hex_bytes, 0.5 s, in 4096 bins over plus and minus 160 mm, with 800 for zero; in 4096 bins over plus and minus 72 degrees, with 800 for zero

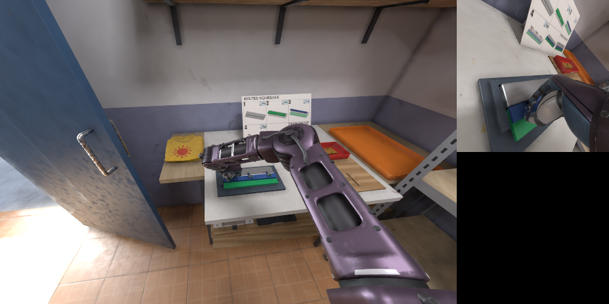R 11 499 455, 1 100 0, 73 -1 69, 9, tips 8 23 104, 13 54 105, 5 37 63, -8 33 56, -17 33 50. Base. Camera 553, 0 62 78, 100 0 0

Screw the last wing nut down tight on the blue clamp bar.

7F88097068068092E9E4C7907E080F81F7ED7F28008008008007FF7F1800800800800800800
